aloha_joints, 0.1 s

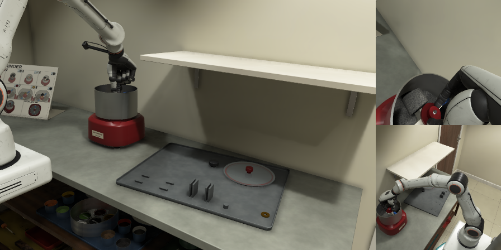R joints -9 25 95 15 32 -41, 716 170 1028, -3 1 -100, 90 43 -2, 13, tips 22 42 177, 22 90 178, 10 63 89, -14 60 80, -31 59 72. Torso joints 569. Base. Camera -279 -826 1355, 81 49 -32, 54 -84 5
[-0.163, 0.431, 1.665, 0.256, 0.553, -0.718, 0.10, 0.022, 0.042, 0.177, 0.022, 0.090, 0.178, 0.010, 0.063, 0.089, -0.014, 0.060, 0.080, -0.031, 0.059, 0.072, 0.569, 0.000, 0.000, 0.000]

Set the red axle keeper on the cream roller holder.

[-0.163, 0.438, 1.671, 0.269, 0.539, -0.725, 0.00, 0.022, 0.052, 0.174, 0.023, 0.080, 0.175, 0.010, 0.063, 0.089, -0.014, 0.061, 0.080, -0.031, 0.059, 0.072, 0.569, 0.000, 0.000, 0.000]
